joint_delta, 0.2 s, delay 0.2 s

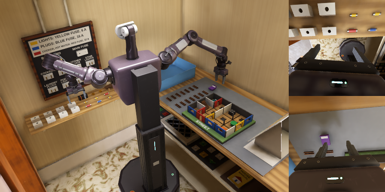R joints 126 64 105 65 50 32 33, 109 -764 118, 0 0 -100, -99 -14 0, 62. L joints -45 128 21 108 -53 15 136, 445 352 149, 0 0 -100, 0 -100 0, 110. Torso joints 751. Base. Camera -1224 481 1189, 77 -32 -56, -43 -90 -8

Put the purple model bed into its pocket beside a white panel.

R503507497495503501499500 L506497499509497496503500 B528516533
